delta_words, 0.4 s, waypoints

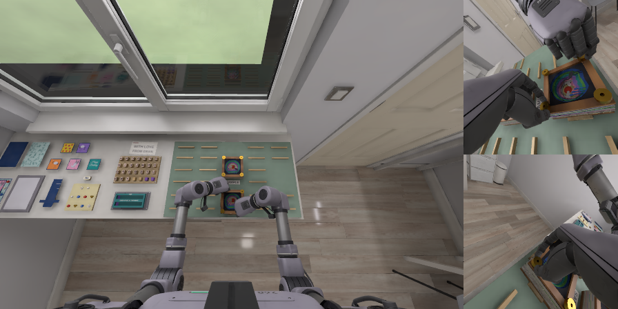R 54 849 17, -4 100 -2, -93 -4 -36, 4, tips 11 33 123, 22 61 125, 5 44 68, -11 40 60, -27 38 55. L -48 849 123, 4 100 2, -93 5 -36, 6, tips 17 -32 124, 22 -62 125, 5 -44 69, -11 -40 61, -27 -38 56. Base. Head 0 69. Camera 924, 0 93 36, 100 0 0

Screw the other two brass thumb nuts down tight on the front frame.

R right 3 tipaway 1 cw 40 close 4t508507498i499493497m500500495r500501496l500501497 L right 2 cw 40 close 6t498492498i499510497m500500495r500499495l500499497 B500500500 E499500
